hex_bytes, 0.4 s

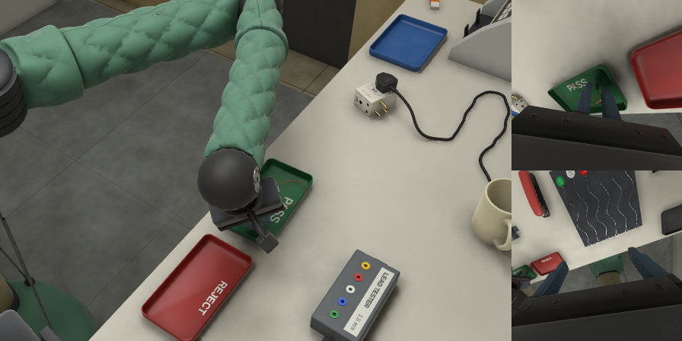R -216 519 156, 0 100 0, -68 0 -73, 110. L 1 788 581, 20 92 33, -94 27 -19, 18. Camera 820, 0 75 66, 100 0 0

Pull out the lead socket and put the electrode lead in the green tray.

8008018008008008000008077FA6DF800800800D68
